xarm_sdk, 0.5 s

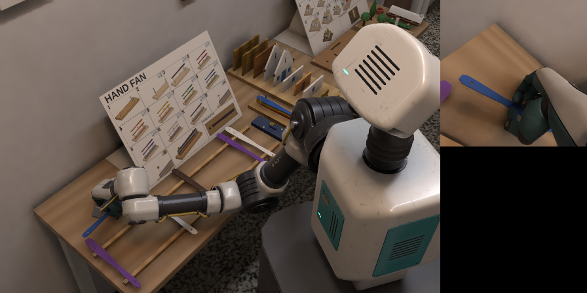R 478 -424 776, 2 -2 -100, 59 -81 3, 3, tips 17 33 106, 18 58 108, 6 43 70, -9 41 62, -22 39 57. Base. Camera 409 438 1866, -19 -67 -72, -96 28 0
arm.set_servo_cartesian([477.8, -424.1, 775.9, 178.5, 0.0, 36.2])
arm.set_gripper_position(24)
arm.move_thumb(17.2, 33.1, 106.3)
arm.move_index(18.3, 58.2, 107.9)
arm.move_middle(6.1, 43.2, 70.3)
arm.move_ring(-9.5, 40.7, 62.2)
arm.move_little(-21.5, 39.4, 56.6)
base.move(0.0, 0.0, 0.0)

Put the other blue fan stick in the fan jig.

arm.set_servo_cartesian([477.9, -422.6, 798.0, 178.6, 0.0, 38.0])
arm.set_gripper_position(3)
arm.move_thumb(17.3, 35.1, 105.1)
arm.move_index(18.7, 56.3, 107.4)
arm.move_middle(6.1, 44.2, 68.8)
arm.move_ring(-9.5, 40.8, 61.5)
arm.move_little(-21.5, 40.4, 55.1)
base.move(-0.1, 0.0, 0.0)
